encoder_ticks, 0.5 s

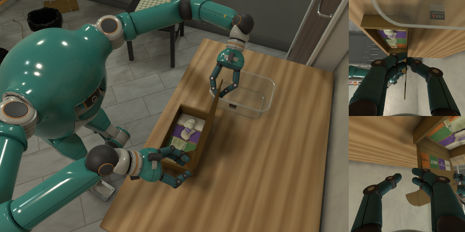R joints 102 82 -50 117 -99 50 116, 602 -122 147, 62 55 -56, -66 75 -1, 22, tips 0 -20 145, 12 19 147, -12 19 147. L joints 103 79 -50 84 -48 76 38, 583 179 142, 7 -76 -64, 100 9 0, 0, tips 0 7 145, 12 -7 146, -12 -7 146. Torso joints 334. Base. Camera 717 -402 818, -27 51 -82, 88 47 1
3212,2985,1483,3379,916,2618,3367,22,0,-20,145,12,19,147,-12,19,147,3224,2945,1477,3006,1504,2909,2475,0,0,7,145,12,-7,146,-12,-7,146,334,0,0,2048

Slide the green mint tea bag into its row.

3207,2952,1486,3363,947,2604,3310,21,0,-19,145,12,19,147,-12,19,147,3224,2945,1477,3007,1504,2908,2475,0,0,-5,139,12,3,142,-12,2,142,334,0,0,2048
